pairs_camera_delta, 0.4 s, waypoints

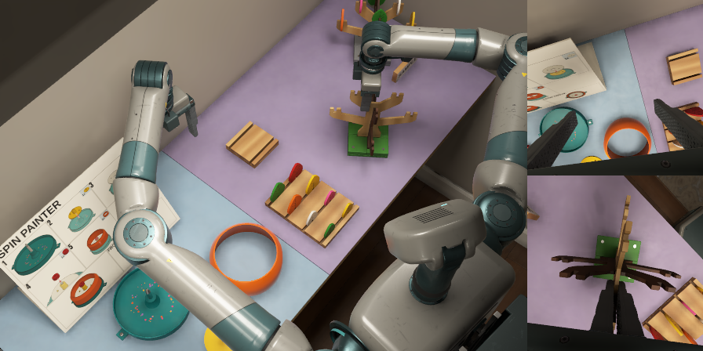R 277 -193 1816, 3 52 86, -9 85 -51, 6. L -224 -69 1599, 3 52 86, 75 -58 33, 128. Camera 1636, -3 -51 -86

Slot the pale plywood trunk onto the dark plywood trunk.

R: position x=+1 y=+6 z=+11 rotation rx=+0.0 ry=+0.1 rz=-0.1 grip=-5 | L: position x=+0 y=+0 z=+0
